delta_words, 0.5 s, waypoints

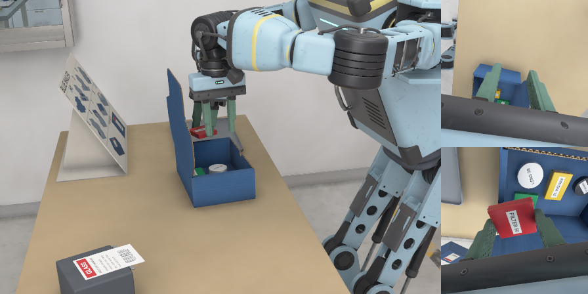R -76 563 1590, -20 97 -13, 56 0 -83, 57. L -23 449 1266, 1 100 0, -97 1 -25, 39. Base. Camera 1487, -2 36 93, 100 5 0

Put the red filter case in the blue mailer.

R right 4 down 9 near 139 cw 18 close 5 L right 0 B500500500
